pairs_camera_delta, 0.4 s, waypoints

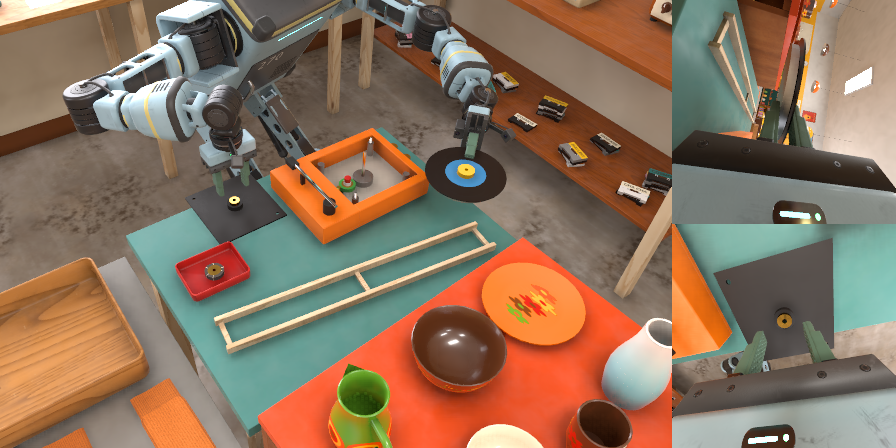R -232 -88 1412, -2 70 71, -82 40 -41, 52. L 297 -149 1401, -27 69 -67, 3 -69 -73, 13. Camera 1030, 3 -69 -72

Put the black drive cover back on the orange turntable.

R: position x=+0 y=+14 z=+14 rotation rx=+0.0 ry=+0.0 rz=-0.1 | L: position x=+0 y=-1 z=-1 rotation rx=-0.6 ry=-0.1 rz=+0.1 grip=-13
